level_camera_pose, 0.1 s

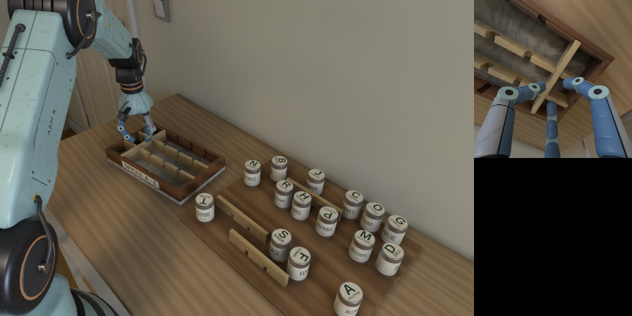R -274 606 874, 2 100 -1, -79 2 61, 37, tips 0 -22 146, 26 12 148, -26 13 148. Base. Camera 678, 1 62 79, 100 -1 0
R431652469502600499421502561037t500500500i500500500m500500500 B500500500

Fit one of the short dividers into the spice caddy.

R434644466502600499426502567037t500500501i496499499m503499500
